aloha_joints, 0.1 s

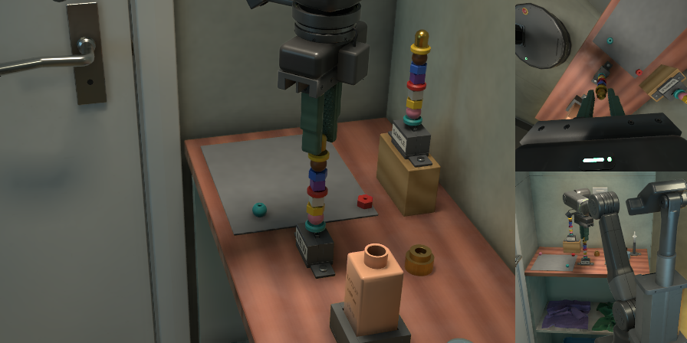R joints -10 38 53 0 89 -103, 647 39 1023, -1 0 -100, 92 39 -1, 25. Torso joints 359. Camera 121 -592 1468, 49 70 -51, 82 -57 0
[-0.177, 0.668, 0.933, -0.001, 1.548, -1.789, 0.22, 0.359]

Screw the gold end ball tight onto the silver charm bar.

[-0.179, 0.668, 0.934, -0.005, 1.548, -2.267, 0.22, 0.359]
